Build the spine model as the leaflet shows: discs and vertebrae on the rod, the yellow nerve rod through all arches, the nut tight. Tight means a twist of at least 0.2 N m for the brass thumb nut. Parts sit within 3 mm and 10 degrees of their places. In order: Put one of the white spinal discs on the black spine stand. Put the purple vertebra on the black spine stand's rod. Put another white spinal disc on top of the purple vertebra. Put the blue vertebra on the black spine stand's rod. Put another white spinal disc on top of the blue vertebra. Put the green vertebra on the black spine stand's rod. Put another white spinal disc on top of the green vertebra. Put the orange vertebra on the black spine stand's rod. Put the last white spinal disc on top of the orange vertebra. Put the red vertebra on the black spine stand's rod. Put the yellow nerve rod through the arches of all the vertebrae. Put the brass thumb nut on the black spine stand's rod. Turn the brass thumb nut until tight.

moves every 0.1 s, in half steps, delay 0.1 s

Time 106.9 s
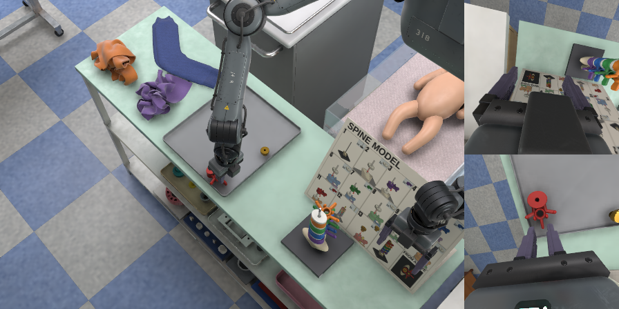C559 R469862450487599509575504566024e492739493 L578821368478596480432500573094e663798423

R500522498498498500500
R500532498
R500536500
R502534498
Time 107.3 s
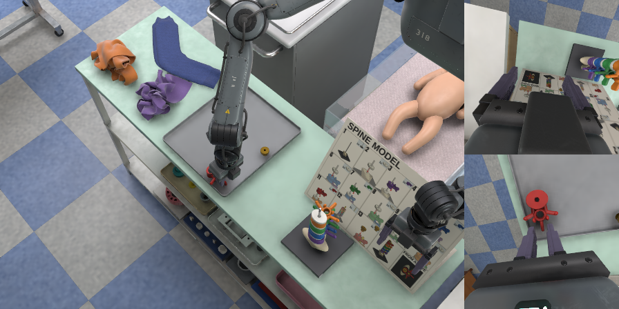C559 R468867450487599508574505567024e493742492 L578821368479596480432500573094e663798423

R500526500500500500476
R500518500
R500510500
R500506500
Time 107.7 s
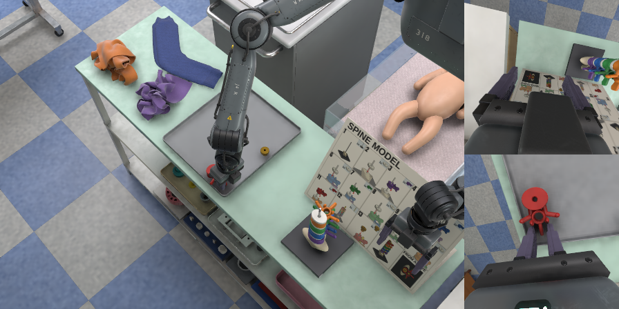C559 R469872449487599508574504567018e495746489 L578821368478596480432500573094e663798423

hold
hold
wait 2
R500486500
R502468498
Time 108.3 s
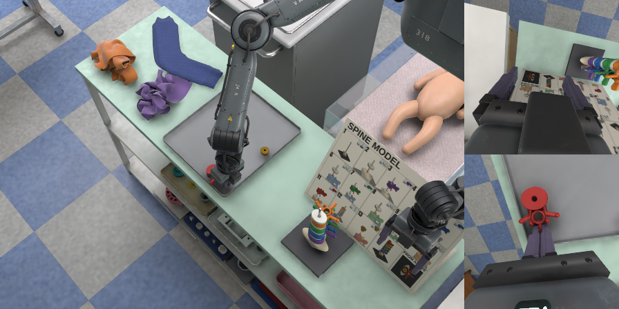C559 R469873449487599508574505567006e495747489 L578821368478596480432500573094e663798423

R514444491500490498500
R533428480500476498500
R556422469500458498500e478438509
R578422459502444496500
